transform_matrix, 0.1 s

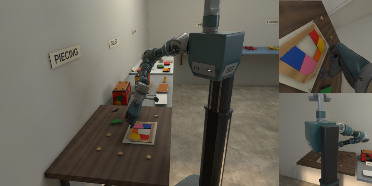R 368 -253 862, 28 -24 -93, 67 75 1, 36, tips 15 12 111, 15 82 112, 7 44 74, -10 40 66, -22 39 59. Base. Camera 885 589 1446, -53 -77 -36, -81 58 -4
matrix: -0.692 0.666 0.277 0.368 0.622 0.746 -0.238 -0.253 -0.365 0.008 -0.931 0.862; gripper: 0.036; thumb: 0.015 0.012 0.111; index: 0.015 0.082 0.112; middle: 0.007 0.044 0.074; ring: -0.010 0.040 0.066; little: -0.022 0.039 0.059
base: 0.000 0.000 0.000

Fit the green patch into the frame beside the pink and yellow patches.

matrix: -0.740 0.626 0.246 0.371 0.596 0.779 -0.192 -0.274 -0.312 0.005 -0.950 0.868; thumb: 0.015 0.012 0.112; little: -0.021 0.040 0.059
